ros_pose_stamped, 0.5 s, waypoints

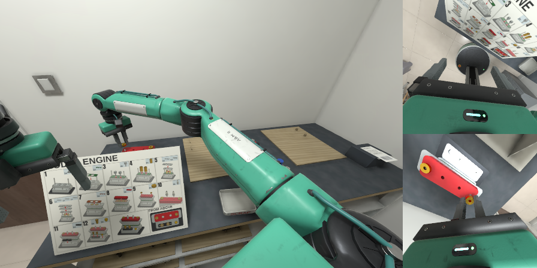R 755 -4 172, -1 1 -100, -34 94 1, 19. L 410 123 318, 0 0 -100, 0 -100 0, 110. Base. Head -32 33. Camera 131 -47 557, 71 -45 -55, -53 -85 0
right_pose: {position: {x: 0.7547, y: -0.0038, z: 0.1720}, orientation: {x: 0.174, y: -0.985, z: -0.006, w: 0.002}}
right_gripper: {position: 0.0194}
left_pose: {position: {x: 0.4104, y: 0.1233, z: 0.3175}, orientation: {x: -1.000, y: 0.000, z: 0.000, w: 0.001}}
left_gripper: {position: 0.1100}
base: {forward: 0.0000, left: 0.0000, turn_left: 0.000}
head: {pan: -0.560, tilt: 0.576}

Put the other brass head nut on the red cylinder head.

right_pose: {position: {x: 0.7575, y: 0.0012, z: 0.1601}, orientation: {x: 0.172, y: -0.985, z: -0.005, w: 0.000}}
right_gripper: {position: 0.0004}
left_pose: {position: {x: 0.4108, y: 0.1242, z: 0.3172}, orientation: {x: -1.000, y: 0.000, z: 0.001, w: 0.001}}
base: {forward: 0.0000, left: 0.0001, turn_left: 0.000}
